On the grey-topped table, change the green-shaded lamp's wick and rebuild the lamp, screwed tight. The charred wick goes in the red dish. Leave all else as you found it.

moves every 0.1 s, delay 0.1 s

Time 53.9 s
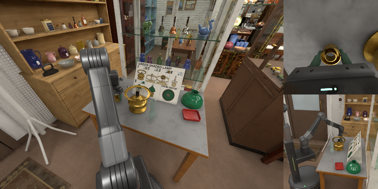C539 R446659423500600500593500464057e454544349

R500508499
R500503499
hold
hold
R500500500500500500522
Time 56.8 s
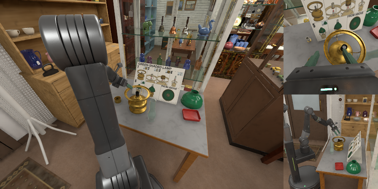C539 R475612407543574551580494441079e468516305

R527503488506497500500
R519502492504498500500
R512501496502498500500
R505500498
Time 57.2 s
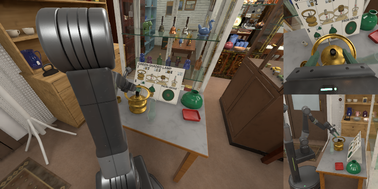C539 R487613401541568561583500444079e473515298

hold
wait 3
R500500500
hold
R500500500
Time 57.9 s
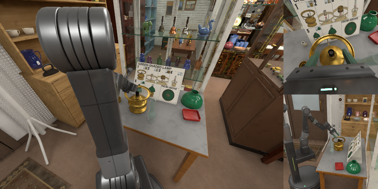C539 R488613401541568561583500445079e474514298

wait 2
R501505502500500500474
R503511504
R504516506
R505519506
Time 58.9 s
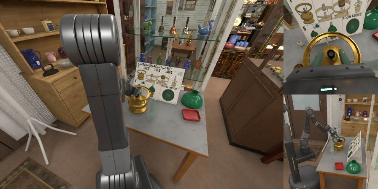C539 R491624405541567562583500445053e474517309

hold
hold
hold
hold
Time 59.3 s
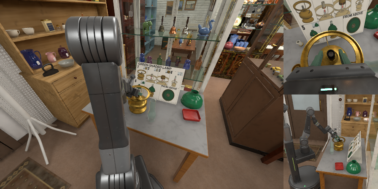C539 R491626406541567562583500445053e475518311

R500500499500500500462
hold
hold
hold
hold
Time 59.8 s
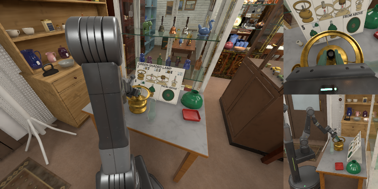C539 R491626406541567562583500445025e475518311

hold
R500498500
R500493500
R500487499
R500480499
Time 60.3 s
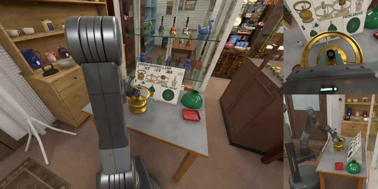C539 R491625406541568561583500445025e475518310

R500476499
R499480499
R499487499
R500493500
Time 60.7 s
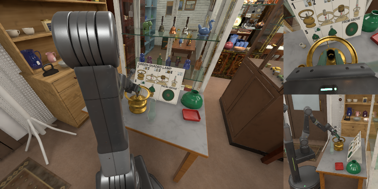C539 R491616405541567562583500445025e474516303

hold
hold
hold
R506496498500501500500
R513491497500502500500
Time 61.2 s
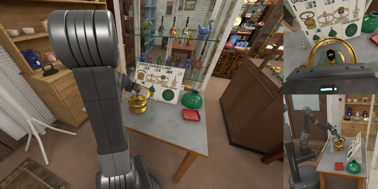C539 R491615406541567562583500445025e474515302

R524487495500504500500
R534486493500507500500
R546487491500510500500
R555490489500511499500
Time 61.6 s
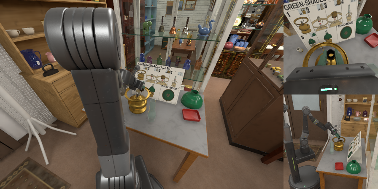C539 R501610404544568559580500440025e476514298

R560495487500512499500
R561499485500513500500
R560502485500513500500
R560505485500513499500
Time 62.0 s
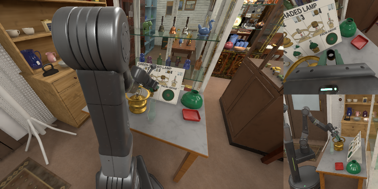C539 R527607398554568550568501427025e481514298

R559508485500513499500
R559511485500512499500
R558514485500512499500
R557517485500512499500
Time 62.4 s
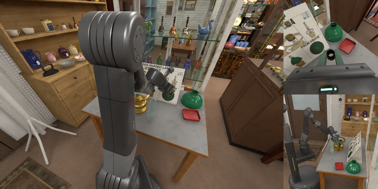C539 R553611392562568539553500415025e487516304

R554521486500511499500
R550525487500510500500
R543528488500510500500
R536530490500508499500
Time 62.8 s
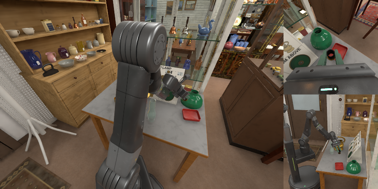C539 R577620386568568528538500408025e499521313

R527531492501506499500
R520532494501505500500
R513530496500504500500
R508527497500503500500
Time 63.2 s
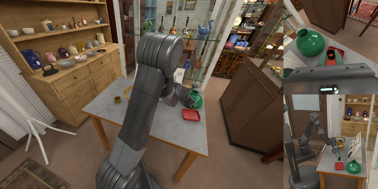C539 R590634383571567521528501404025e512528322

R503522498500502500500
R501518498
R500512499
R500508499
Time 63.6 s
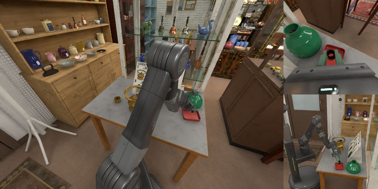C539 R593645382571567518525500403025e519533327

R499503500
hold
hold
R499500499
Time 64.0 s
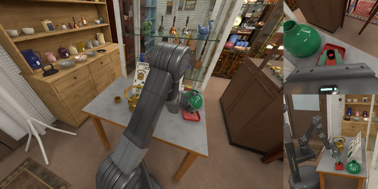C539 R593647382571568519525500403025e520534328

hold
hold
R500505499
R500512500
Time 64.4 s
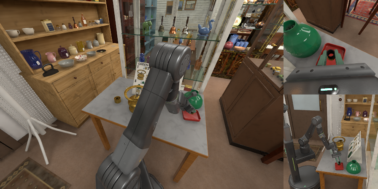C539 R593647382571567519525500403025e520534328

R499516500
R499515499
R499512499
R500508499
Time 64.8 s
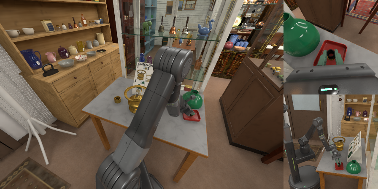C539 R593654382571568518525500403025e523538330

R500503500
hold
R499500499
R499500499
R499499499500500499527
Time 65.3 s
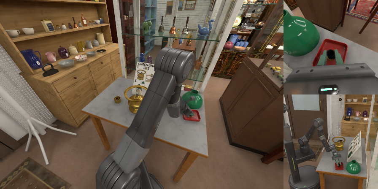C539 R593656382571568519525500403025e525539331

hold
hold
hold
hold
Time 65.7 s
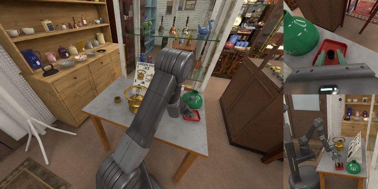C539 R593656382572567518525500403048e525539331

hold
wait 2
R497493499
R495484498
R491474497
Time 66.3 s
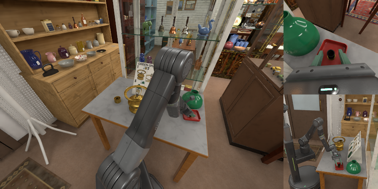C539 R592654382572567519525500403052e524539331

R488466497
R484457496500498500500
R479451495500496500500
R472452500500494500500
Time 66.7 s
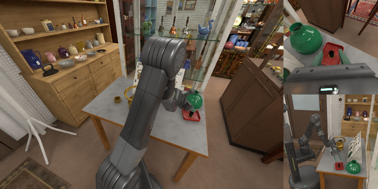C539 R586638380571567520527500404052e514530323

R465458508500493500500
R458465517500493499500
R453471523500493499500
R450478528500493500500
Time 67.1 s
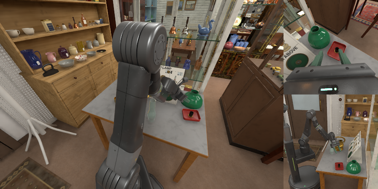C539 R570620385569566528537500407052e498520313

R450482531500493500500
R450486533500494500500
R450489534501494500500
R450491535501493499500
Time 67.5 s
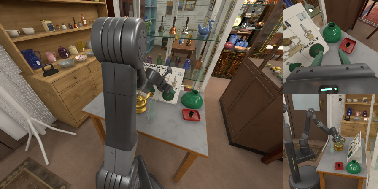C539 R548613399566566535546500411052e487518311

R450492535500493499500
R450494535500493500500
R450496535500493500500
R450497535501493500500
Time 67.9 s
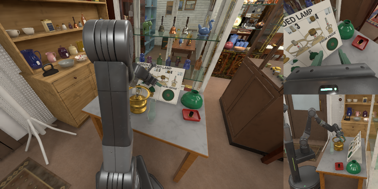C539 R526610415563566542555500417052e480520316

R450499536501493500500
R450501535500493500500
R449504534500493500500
R449508532501493500500
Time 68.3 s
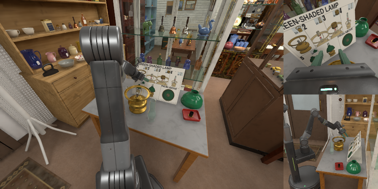C539 R504610431559565548564500423052e473523325

R450513531501493500500
R451519530501493500500
R452524528501493500500
R455530526500494500500
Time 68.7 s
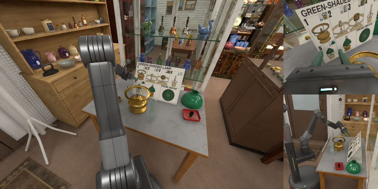C539 R481618445554565554571500430052e464530336

R460534525500495500500
R467536524501495500500
R474535521501496500500
R483531517
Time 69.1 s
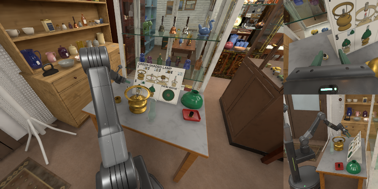C539 R465633456550564558576500435052e455542348

R489525514500498500500
R494517510
R497511506
R499505503
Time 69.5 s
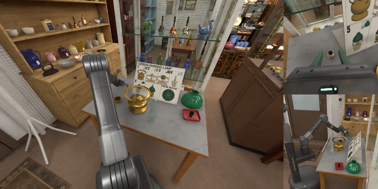C539 R460643462549564559577499437052e451551356

hold
R501499499
hold
hold
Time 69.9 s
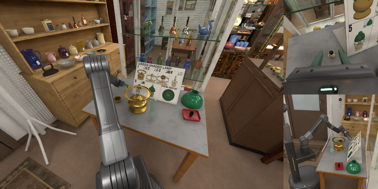C539 R460644462549564559577499437052e450553357

hold
hold
R501498498
hold
R500499499
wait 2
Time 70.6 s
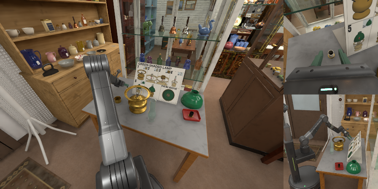C539 R461644462549564559577500437052e450552357

R502504501
R503510503
R505517505
R505520506501499501500
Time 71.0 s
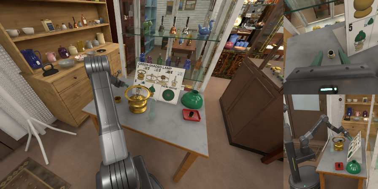C539 R461646463549564559577500437052e450554358

R505518506
R505515505
R503511503500500500500
R502507502
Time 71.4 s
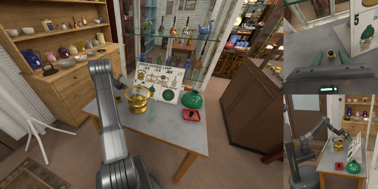C539 R463655466548564560578501437052e452559362

hold
hold
hold
R500499499500500500463
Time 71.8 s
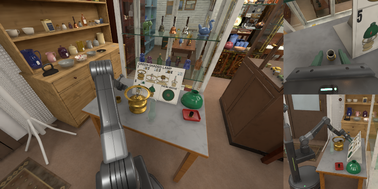C539 R464657466548564560578500437052e452561364

hold
hold
hold
hold
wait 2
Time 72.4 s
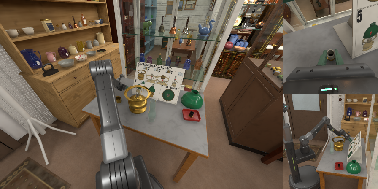C539 R464657466548564560578500437025e452561364

hold
R500496499
R500491499
R500485499
R500480499
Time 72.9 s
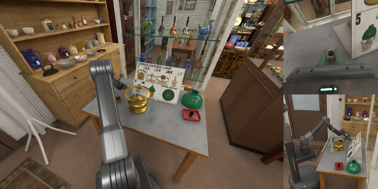C539 R464654466548564560578500437025e452560363

R500480499
R500484499
R500491499
hold
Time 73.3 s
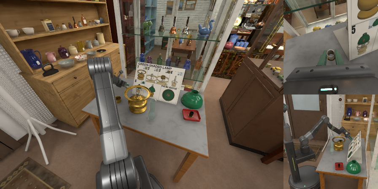C539 R464647466548564560578500437025e452556360

hold
hold
R501491498
R503482495
R507471490
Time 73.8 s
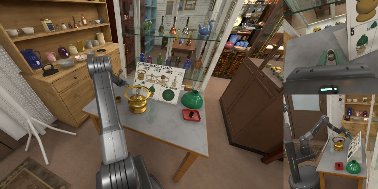C539 R464644466548564560578500437025e452555359

R511462485
R516453478500499500500
R520451470
R522453463500499500500
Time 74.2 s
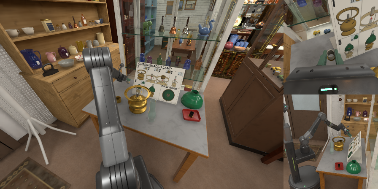C539 R470627458547564560578501438025e456543350

R522459458500499500500
R521468452500499500500
R520477448499499500500
R518486448499498500500
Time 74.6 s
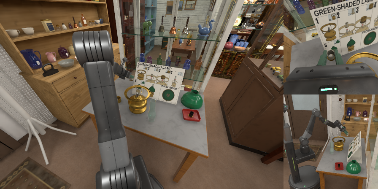C539 R479611439546564562580501440025e464527330

R517494451500498500500
R516500456
R514502461500499500500
R512503467
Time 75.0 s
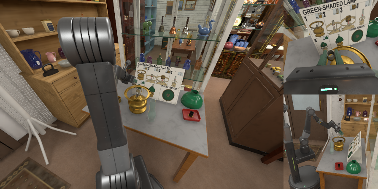C539 R486609419544564563581501442025e471518311

R511504472499498500500
R509504478
R507504483500499500500
R503506490
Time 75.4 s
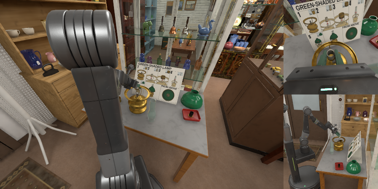C539 R491610408543564563583500444025e474515302

R501508495500499500500
R501508498
R501507499
R500504500
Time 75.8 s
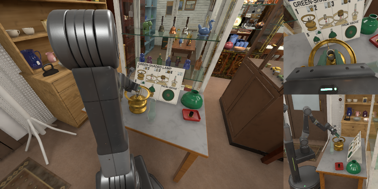C539 R492614405542564564583501445025e475515301

hold
hold
R500500499
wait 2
R499504499
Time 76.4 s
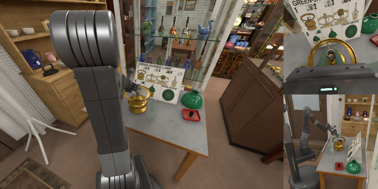C539 R492615406542564564583501445025e475515302

R499509499
R500513500
R500515500
R500516500
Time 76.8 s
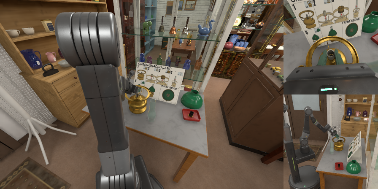C539 R491619406542564564583500445025e475516305

R500515499
R500512499
R500509499
hold
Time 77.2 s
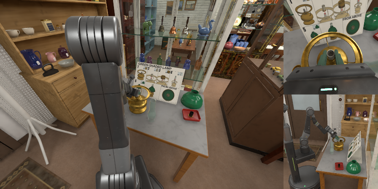C539 R491625405542564564583500445025e475518311

R500501500
hold
hold
R500501500500500500527
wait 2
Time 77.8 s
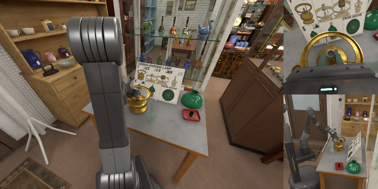C539 R491626406542564564583500445025e475518312

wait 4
R500499499
hold
hold
R499493497500500500526
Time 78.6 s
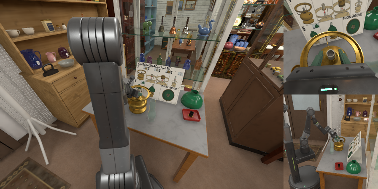C539 R491626406542564564583500445052e475518312

R497485495
R495477493
R492471493500501499500
R486470497498503498500
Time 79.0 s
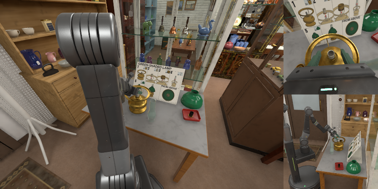C539 R490619403542564564583500444076e474516306

R477474503495505498500
R464480511491508499500
R454487516487509500500
R448499520483507503500
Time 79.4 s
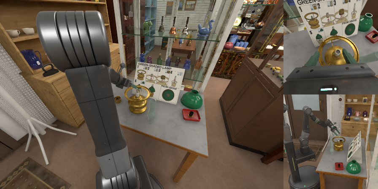C539 R477608406549569553578493438078e470516302

R448510523480504508500
R452522524477499512500
R458531523476495516500
R468539521478491519500
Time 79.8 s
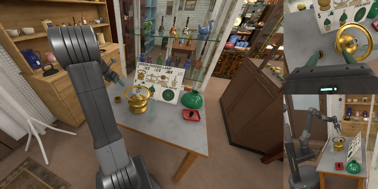C539 R456615416540588526578483440078e458523319

R478543516481489520500
R489544510486489518500
R496542505490490516500
R499537501494493512500
